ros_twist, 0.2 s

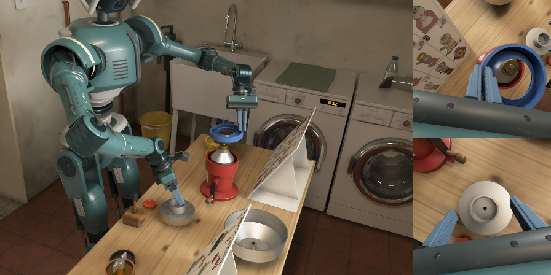R 384 -125 99, 35 26 -90, 60 -80 1, 90. L 513 153 261, 23 -43 -87, -88 -47 0, 5. Base. Camera 840 -1184 914, -29 84 -46, 93 36 7

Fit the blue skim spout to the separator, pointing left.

right_twist: {linear: {x: 0.000, y: 0.000, z: 0.000}, angular: {x: 0.00, y: 0.00, z: 0.00}}
right_gripper: {position: 0.090}
left_twist: {linear: {x: 0.022, y: -0.095, z: -0.025}, angular: {x: 0.01, y: 0.00, z: -0.76}}
left_gripper: {position: 0.000}
cmd_vel: {linear: {x: 0.000, y: 0.000}, angular: {z: 0.00}}
